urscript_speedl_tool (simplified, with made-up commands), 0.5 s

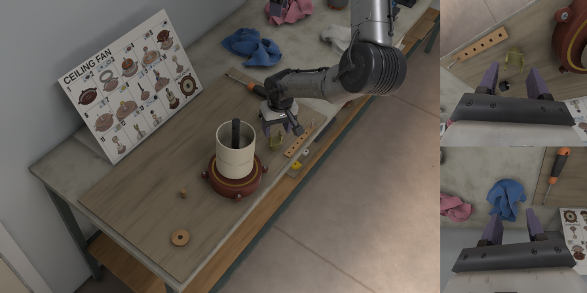R 187 858 1273, 0 100 0, -42 0 -91, 45. L 164 1007 887, 0 100 0, -97 1 -26, 53. Base. Camera 1105, 0 78 63, 100 0 0

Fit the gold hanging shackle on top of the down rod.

right: speedl(in_tool([0.000, 0.000, 0.000, 0.00, 0.00, 0.00]), a=5)
right: rq_move(132)
left: speedl(in_tool([0.002, 0.003, 0.052, 0.00, 0.02, 0.00]), a=5)
left: rq_move(123)
set_base([0.000, 0.000, 0.000])
